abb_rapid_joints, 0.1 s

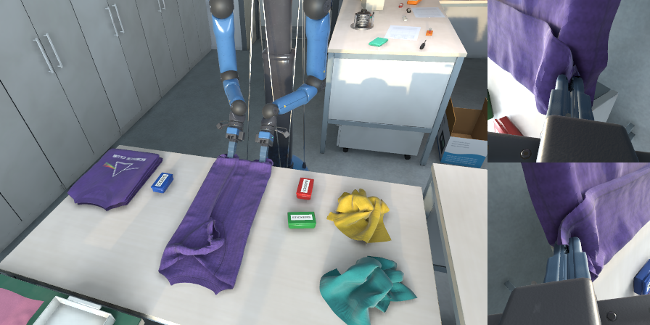R joints -28 -11 105 -23 -56 -55, 489 -77 822, 69 0 -72, 72 0 69, 3. L joints -29 -10 104 -25 -57 -53, 491 75 821, 69 1 -72, -72 -1 -69, 3. Torso joints 697. Base. Camera 1544 420 1713, -72 -30 -63, -32 94 -8
T_ROB_R: MoveAbsJ [-28.5,-10.5,104.6,-23.3,-56.4,-55.4], vmax, fine, tool0;
T_ROB_R: g_MoveTo 2.9;
T_ROB_L: MoveAbsJ [-29.2,-9.9,103.8,-24.6,-56.6,-53.4], vmax, fine, tool0;
T_ROB_L: g_MoveTo 3.3;
Set_torso [696.7];
Set_base [0.0,0.0,0.0];

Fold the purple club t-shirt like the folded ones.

T_ROB_R: MoveAbsJ [-25.9,-6.4,104.6,-15.9,-66.7,-62.2], vmax, fine, tool0;
T_ROB_R: g_MoveTo 5.0;
T_ROB_L: MoveAbsJ [-26.6,-5.7,103.9,-16.7,-67.3,-60.7], vmax, fine, tool0;
T_ROB_L: g_MoveTo 0.0;
Set_base [0.1,0.0,0.0];
